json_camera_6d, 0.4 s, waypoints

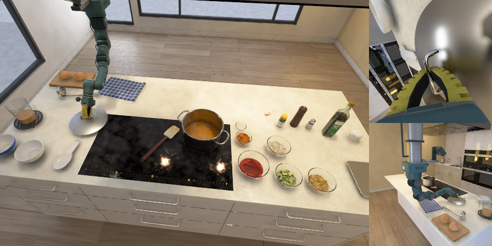R -662 -29 1398, -6 100 -4, 4 5 100, 0. Base. Camera 1985, 1 -66 -75
{"arm": {"position": [-0.662, -0.029, 1.398], "rotation": [-0.998, -0.054, 0.040, 0.038, 0.045, 0.998], "gripper": 0.000}, "base": [0.000, 0.000, 0.000]}

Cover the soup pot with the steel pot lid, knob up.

{"arm": {"position": [-0.659, -0.119, 1.320], "rotation": [-0.998, -0.053, 0.040, 0.037, 0.044, 0.998], "gripper": 0.000}, "base": [0.000, 0.000, 0.000]}
